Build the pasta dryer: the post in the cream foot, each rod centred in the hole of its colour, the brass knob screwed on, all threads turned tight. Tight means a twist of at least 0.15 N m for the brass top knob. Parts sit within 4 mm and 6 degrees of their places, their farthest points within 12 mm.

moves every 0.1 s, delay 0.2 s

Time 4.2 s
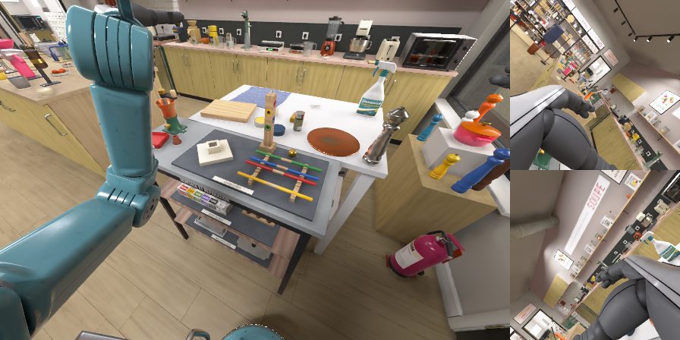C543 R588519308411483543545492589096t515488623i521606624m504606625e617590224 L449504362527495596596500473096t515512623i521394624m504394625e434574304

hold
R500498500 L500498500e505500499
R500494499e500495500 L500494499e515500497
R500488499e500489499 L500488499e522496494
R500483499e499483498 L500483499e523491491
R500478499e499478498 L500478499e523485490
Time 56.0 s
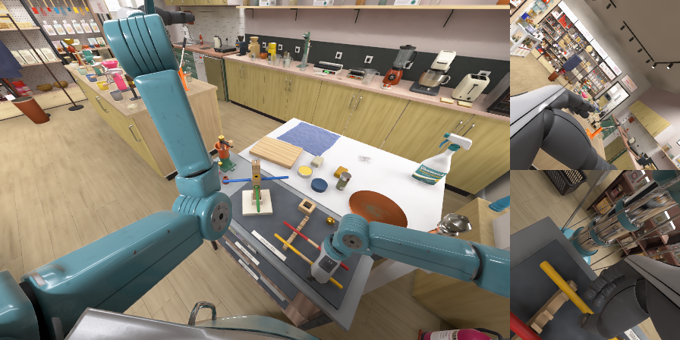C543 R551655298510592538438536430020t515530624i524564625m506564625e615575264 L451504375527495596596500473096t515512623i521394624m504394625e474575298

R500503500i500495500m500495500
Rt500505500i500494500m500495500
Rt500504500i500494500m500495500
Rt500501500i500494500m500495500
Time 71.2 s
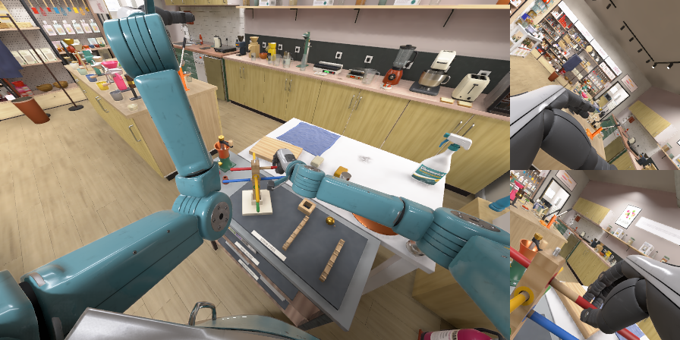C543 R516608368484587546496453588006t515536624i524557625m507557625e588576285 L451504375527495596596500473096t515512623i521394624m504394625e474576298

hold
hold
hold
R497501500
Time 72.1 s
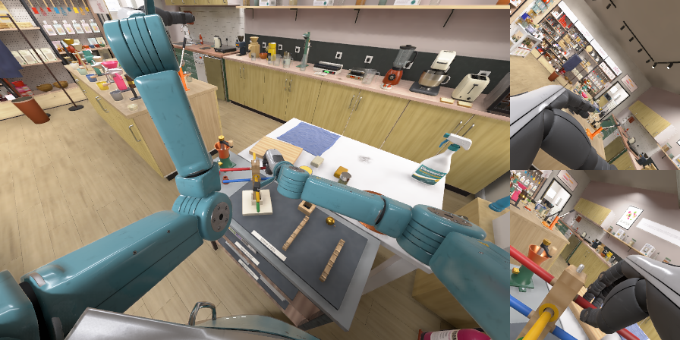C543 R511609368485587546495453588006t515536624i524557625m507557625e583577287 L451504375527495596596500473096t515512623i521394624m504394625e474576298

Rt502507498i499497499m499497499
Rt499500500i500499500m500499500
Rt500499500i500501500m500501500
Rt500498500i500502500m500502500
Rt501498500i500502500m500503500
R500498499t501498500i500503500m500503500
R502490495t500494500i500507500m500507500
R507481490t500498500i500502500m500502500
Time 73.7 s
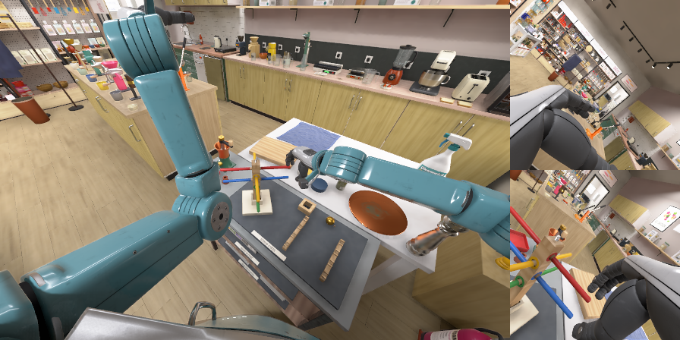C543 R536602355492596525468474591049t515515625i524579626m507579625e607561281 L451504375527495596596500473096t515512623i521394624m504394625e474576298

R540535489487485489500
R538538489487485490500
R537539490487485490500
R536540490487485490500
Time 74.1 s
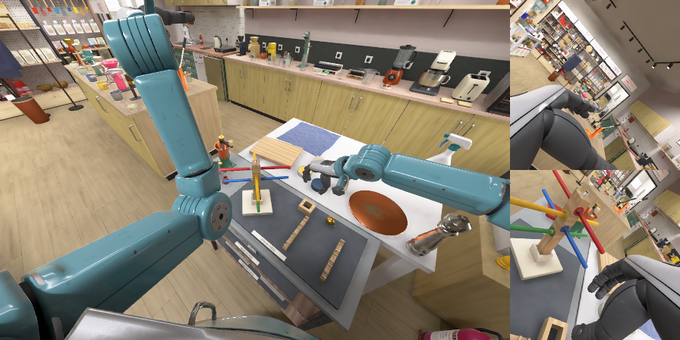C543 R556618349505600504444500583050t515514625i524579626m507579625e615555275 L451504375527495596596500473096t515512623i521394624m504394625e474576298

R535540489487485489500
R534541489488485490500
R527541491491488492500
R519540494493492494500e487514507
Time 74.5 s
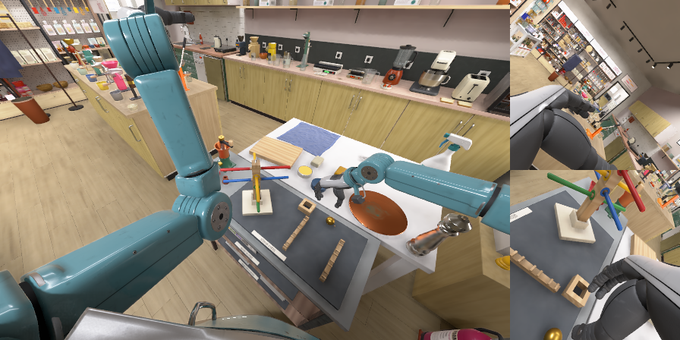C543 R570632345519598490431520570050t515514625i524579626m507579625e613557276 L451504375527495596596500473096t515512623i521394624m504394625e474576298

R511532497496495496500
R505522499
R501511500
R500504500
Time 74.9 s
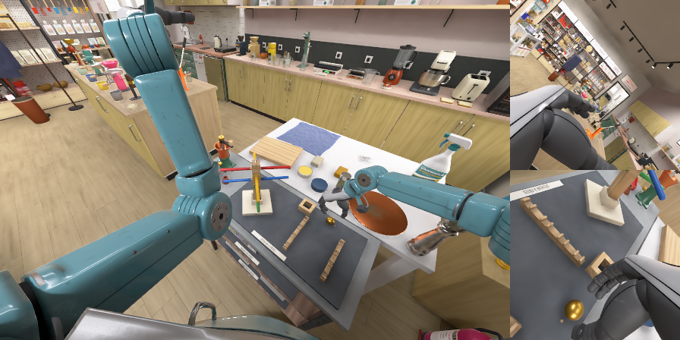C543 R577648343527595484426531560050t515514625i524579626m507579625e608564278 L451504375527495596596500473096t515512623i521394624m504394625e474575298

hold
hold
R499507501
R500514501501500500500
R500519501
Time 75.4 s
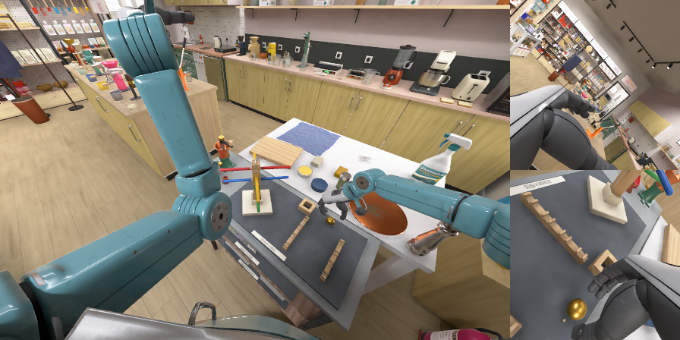C543 R577649343527595484426531560050t515514625i524579626m507579625e607564278 L451504375527495596596500473096t515512623i521394624m504394625e474575298

R500519500t500504500i500497500m500497500
R499517500t500506500i500495500m500495500
R500513500t500506500i500495500m500495500
R501507500t500505500i500494500m500495500
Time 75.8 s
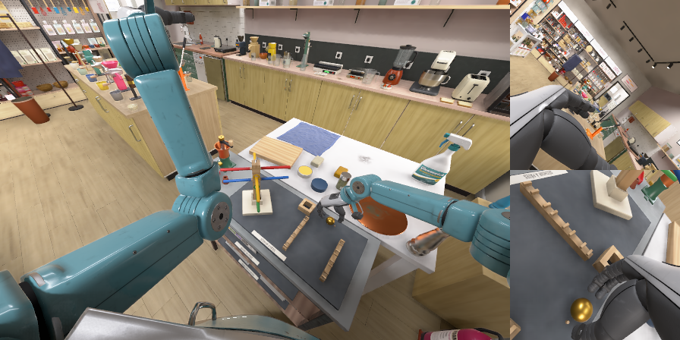C543 R577656343527595485426531560047t515516625i524578626m507578625e604569279 L451504375527495596596500473096t515512623i521394624m504394625e474575298

R500503500500501499500t500505500i500494500m500495500
Rt500504500i500494500m500495500
R500500500500500500500t500504500i500494500m500495500
Rt500505500i500494500m500495500
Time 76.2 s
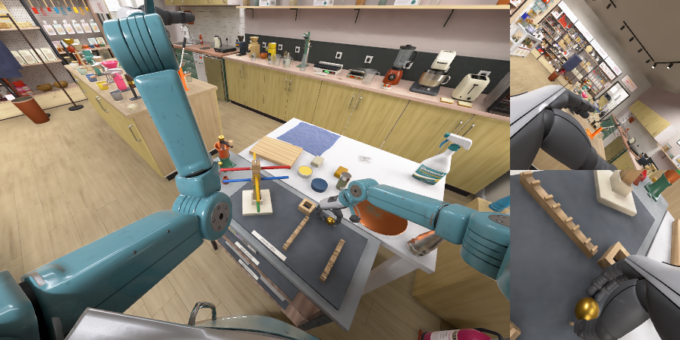C543 R577659343528595485427531560034t515522625i524570626m507571625e603571279 L451504375527495596596500473096t515512623i521394624m504394625e474575298

Rt500500499i500499500m500495500
R500500500t500506499i499496499m500498499
Rt501518495i498491497m500493497
Rt503530491i498486496m499489495
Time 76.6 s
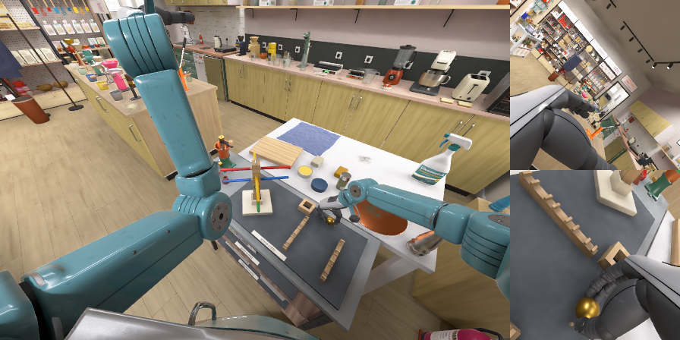C543 R577659343527595485426531560030t515522625i524567626m507567626e603571279 L451504375527495596596500473096t515512623i521394624m504394625e474575298

R500498500t503532489i498484495m499486495
R500489500m499486495
R499480500500498500500i497483494m500486494
R496475498500490500500m500485494
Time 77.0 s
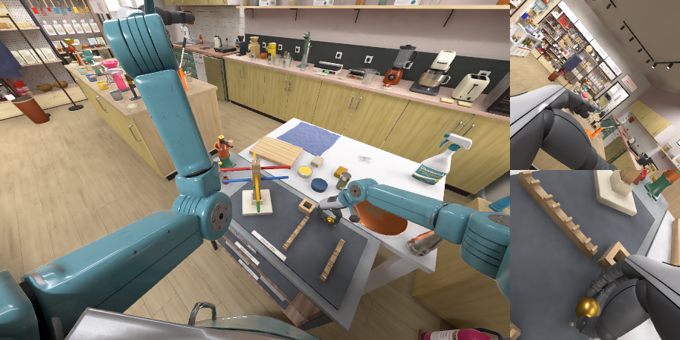C543 R577659343527595485426531560026t515526624i524566626m506567625e603570279 L451504375527495596596500473096t515512623i521394624m504394625e474575298

R493476497500481500500e506486501
R490482496500475500500e501490503
R489488495500472500500e498495504
R489491495500471500500
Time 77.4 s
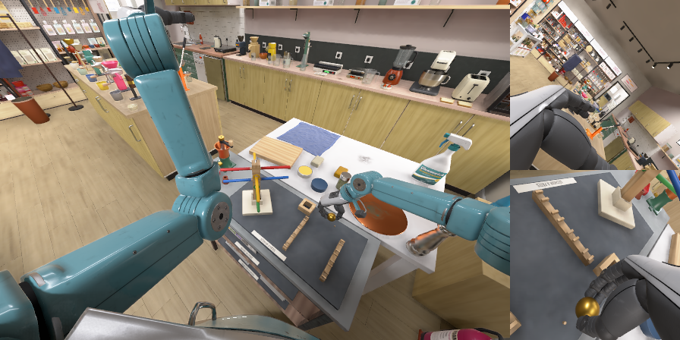C543 R575649343530595490417531546026t515526624i524566625m507566625e606565279 L451504375527495596596500473096t515512623i521394624m504394625e474576298

R489491495500471500500
R489491495499471500500
R489492495499471500500
R490492496500471500500
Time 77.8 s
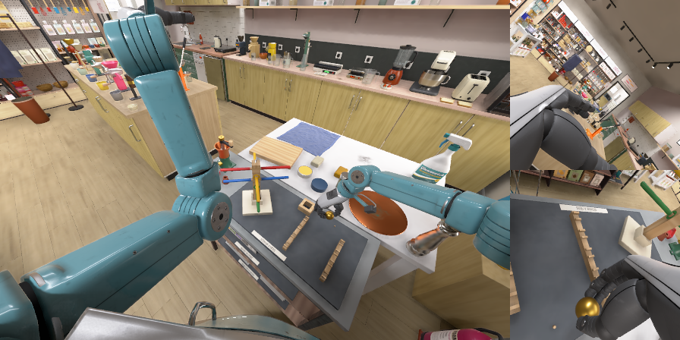C543 R572646341531595502406531514026t515526624i524566625m507566625e605564280 L451504375527495596596500473096t515512623i521394624m504394625e474576298

R490492496500471500500
R490491495500471500500e492495509
R490491495500471499500e492493508
R490491495500471500500e492494508
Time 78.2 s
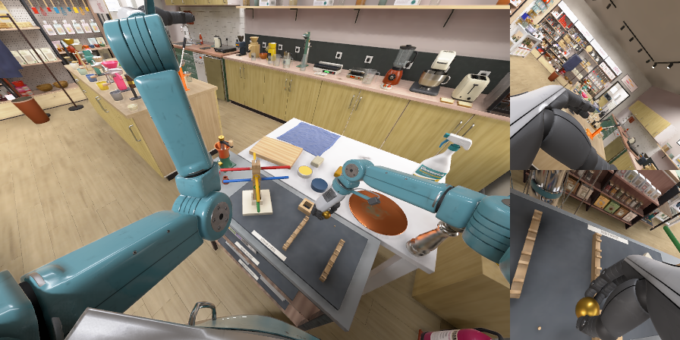C543 R567642339527595516410531469026t515526624i524566625m507566625e602563284 L451504375527495596596500473096t515512623i521394624m504394625e474576298

R491492495499471500500
R491492496500471500500
R491492496500472500500
R491492496500472500500
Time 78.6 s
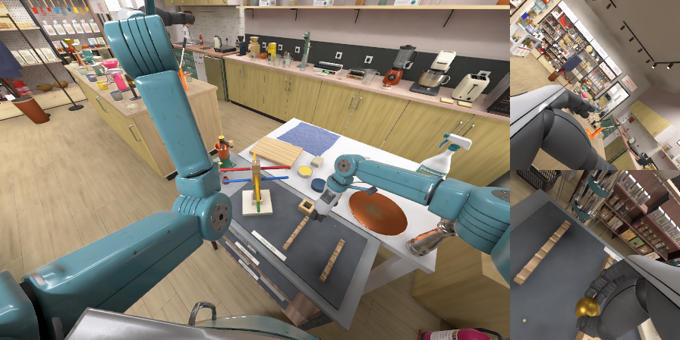C543 R563639338520595524427531439026t515526624i524566625m507566625e599562286 L451504375527495596596500473096t515512623i521394624m504394625e474576298

R490491496500471499500
R491491496500471499500
R491491496500471500500e492492508
R492492497500472500500
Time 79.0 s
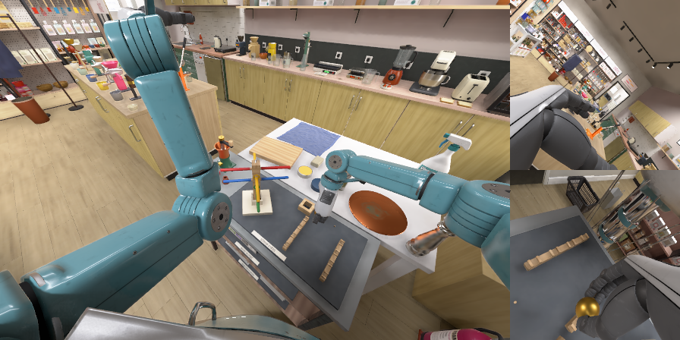C543 R558635336507595531463531413026t515526624i524566625m507566625e595560289 L451504375527495596596500473096t515512623i521394624m504394625e474576298

R492493497500475500500
R493494497499480500500
R495496498499486500500
R498498499500493500500
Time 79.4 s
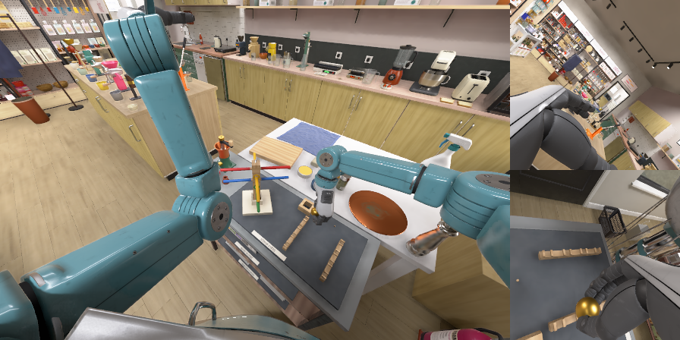C543 R554632335495595531498531405026t515526624i524566625m507566625e593557291 L451504375527495596596500473096t515512623i521394624m504394625e474576298

R500499500
hold
hold
hold
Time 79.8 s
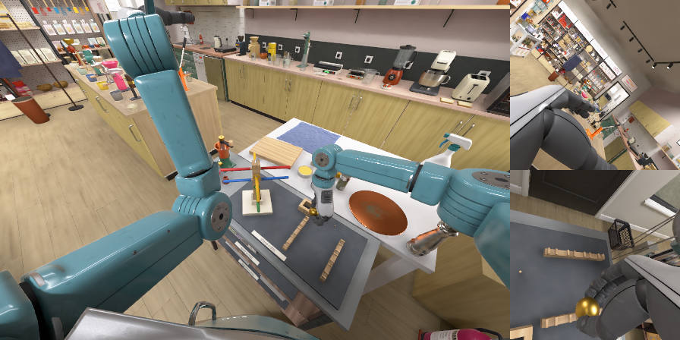C543 R553631334492595530508531405026t515526624i524566625m507566625e592557291 L451504375527495596596500473096t515512623i521394624m504394625e474576298

R500499500 L500499500
R500494500t504531489e500501498 L500494500e508492496
R500488500e500500496 L500488499e512484494
R500482500e499495495 L501482499e509479495
R500478499e499491495 L500478499e503477498
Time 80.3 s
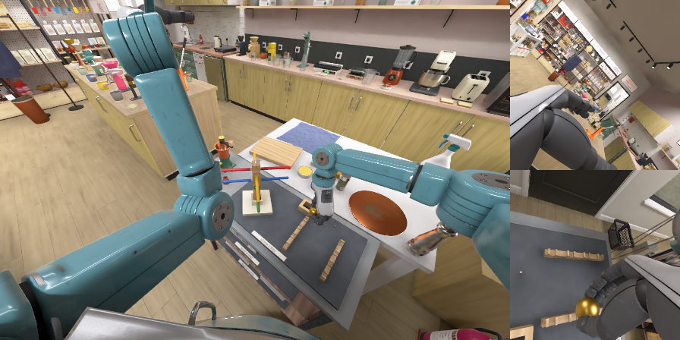C543 R553630335492595530507531405026t515526624i524566625m507566625e592559290 L451504375527495596596500473096t515512623i521394624m504394625e476574297

R500473500e499487496 L499473500e501473501
R500475500e499486496 L499475500e500475500
R500477500e498485497 L500477500e500477499
R499478499e498484497 L501478500e500478499
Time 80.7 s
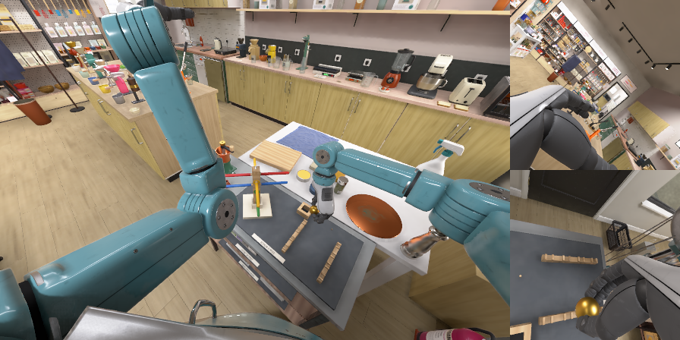C543 R553629336492595531507531405026t515526624i524566625m507566625e592563289 L451502375527495596596500473096t515512623i521394624m504394625e477573298

R500478500e498483498 L500478500e500478499
R500478500e498483498 L500478500e500478499
R500478500e498483498 L500478501e500478499
R499478500e498483498 L500478500e500478499
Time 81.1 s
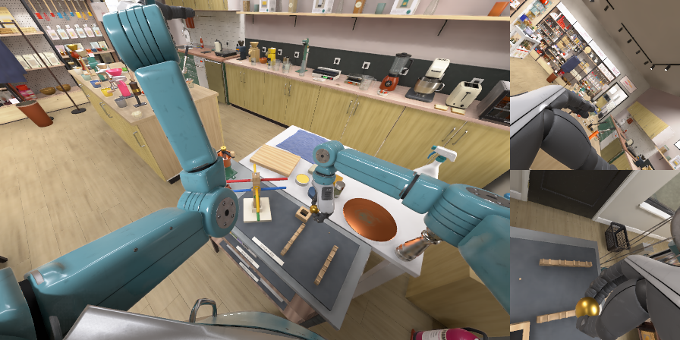C543 R553629336492595530507531405026t515526624i524566625m507566625e592566289 L451502376527495596596500473096t515512623i521394624m504394625e477574298

R500478500e498483498 L500479500e500478499
R500479500e498482499 L500479500e500479499
R500478500e498482499 L500479500e500478500
R500480500e498483498 L500480500e499480499
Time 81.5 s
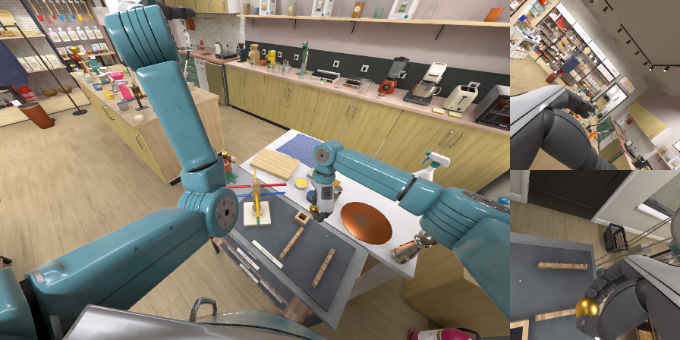C543 R553629337492595531507531405026t515526624i524566625m507566625e591567289 L451502377527495596596500473096t515512623i521394624m504394625e477573298

R500478500e498483498 L500478500e500478500
R500478500e498483498 L500478500e500478500
R500479500e498484498 L500480500e500479499
R500484499e497486498 L500484500e500483497
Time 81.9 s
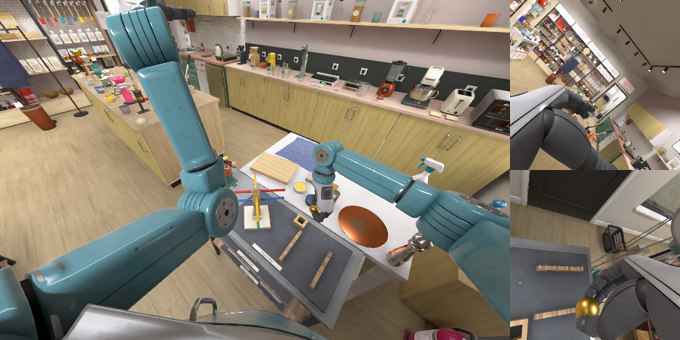C543 R553629337492595531507531405026t515526624i524566625m507566625e590569288 L451502377527495596596500473096t515512623i521394624m504394625e477573298

R500490500e497491498 L500490500e500489497
R500496500e498498498 L500496500
hold
hold
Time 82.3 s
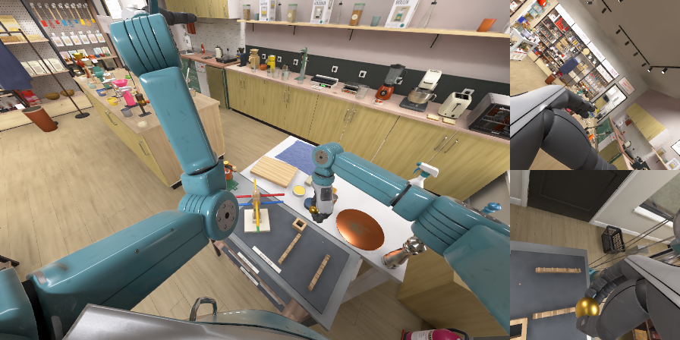C543 R553631337492595530507531405026t515526624i524566625m507566625e589572288 L451505377527495596596500473096t515512623i521394624m504394625e477574297

hold
hold
B501501502
B506507512
B515516528
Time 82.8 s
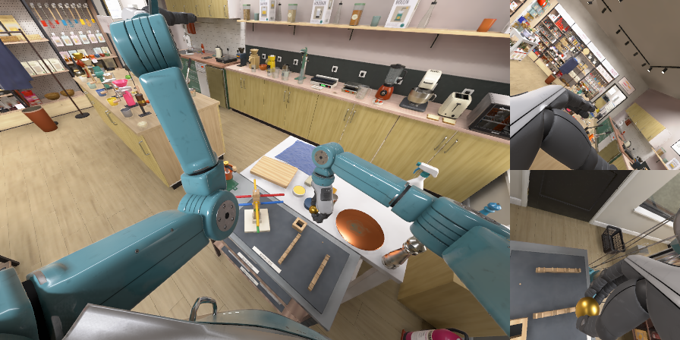C543 R553631337492595531507531405026t515526624i524566625m507566625e589572288 L451504377527495596596500473096t515512623i521394624m504394625e477574297

B524527545
B530534557
B532536561
R498499500500500499500 B530534556
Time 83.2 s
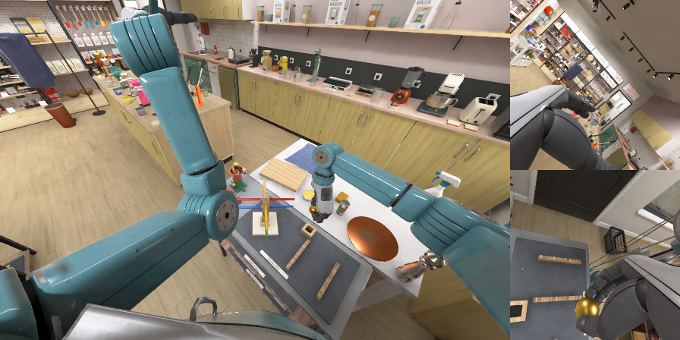C543 R553631337492595531507531405026t515526624i524566625m507566625e585572293 L451504377527495596596500473096t515512623i521394624m504394625e472574300

B525527545
B516517530
R503499497
hold
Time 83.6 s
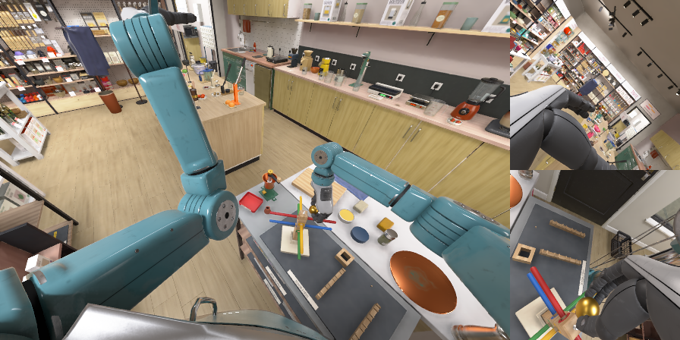C543 R554631337493595530507531405026t515526624i524566625m507566625e589572288 L451505377527495596596500473096t515512623i521394624m504394625e477574297

Ri498484495
hold
hold
hold
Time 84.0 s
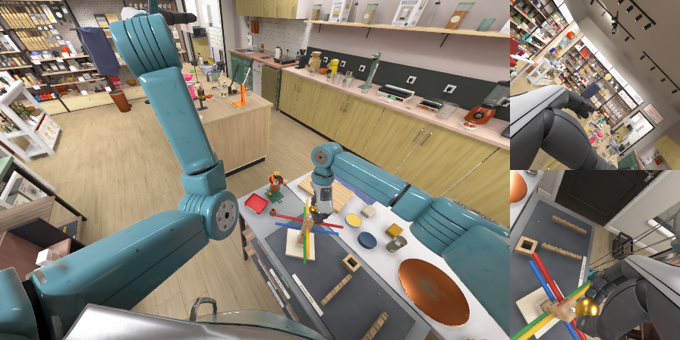C543 R553631337493595531507531405026t515526624i524566625m507566625e588572288 L451504377527495596596500473096t515512623i521394624m504394625e476574298

hold
hold
hold
R500500500
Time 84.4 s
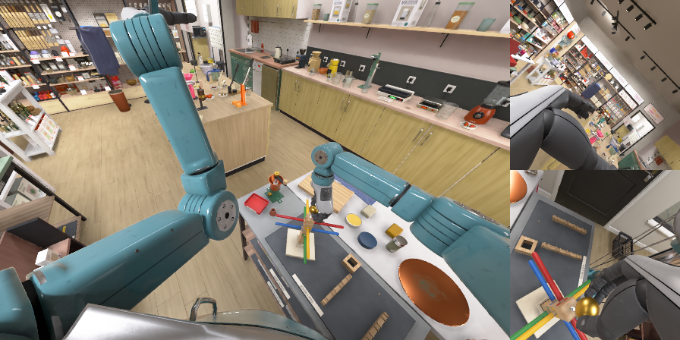C543 R553631337493595531507531405026t515526624i524566625m507566625e589572287 L451504377527495596596500473096t515512623i521394624m504394625e477574297

hold
R499504501
R500511502
R501516502
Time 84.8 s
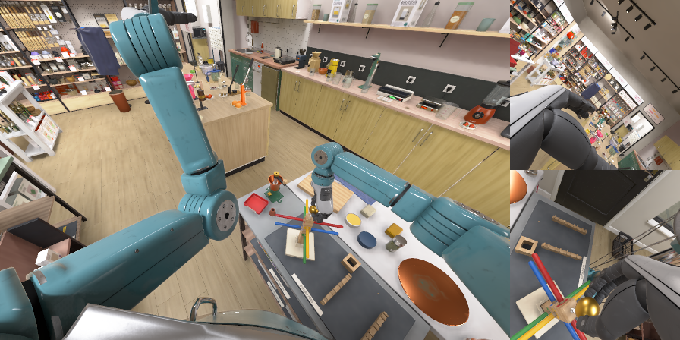C543 R553631337493595531507531405026t515526624i524566625m507566625e589572287 L451504377527495596596500473096t515512623i521394624m504394625e477574297

R501516502
R500514501
R499511501
R501508500
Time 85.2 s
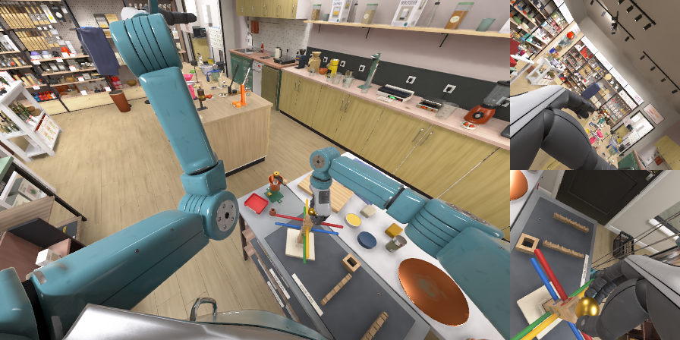C543 R554637338493595530507531405026t515526624i524566625m507566625e587574288 L451504377527495596596500473096t515512623i521394624m504394625e477574297

R504505499
R504503499500507500500
R501503499500518500500
R498503500500533500500
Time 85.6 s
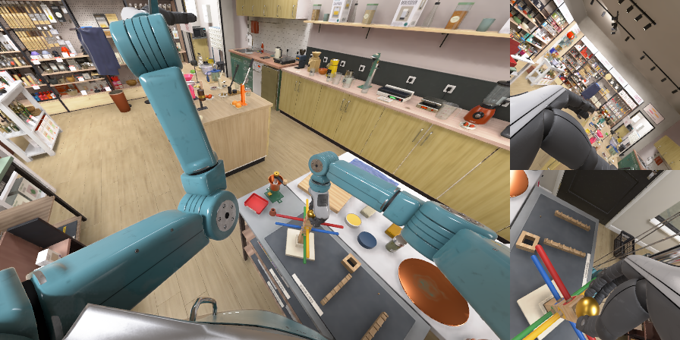C543 R554640338493595531507531405026t515525624i524566625m507566625e586575287 L451504377527495596596500473096t515512623i521394624m504394625e477574297

R497503500500546500500
R497503501500554500500
R497503501500557500500
R497503502500557500500
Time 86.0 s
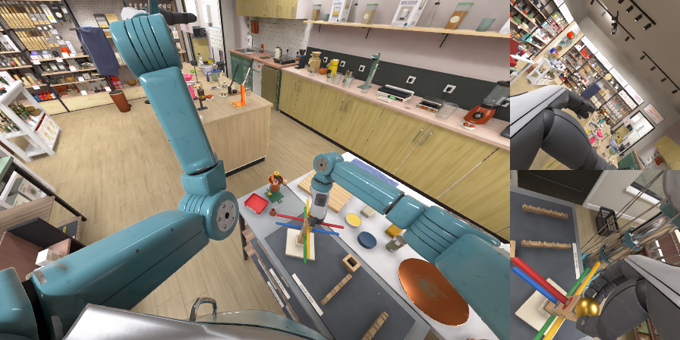C543 R554640338509595530460531414026t515525624i525566625m507566625e588578284 L451504377527495596596500473096t515512623i521394624m504394625e477574297

R498503503500557500500
R498503503500558501500e513510485
R499503504500558501500
R500503504500557500500
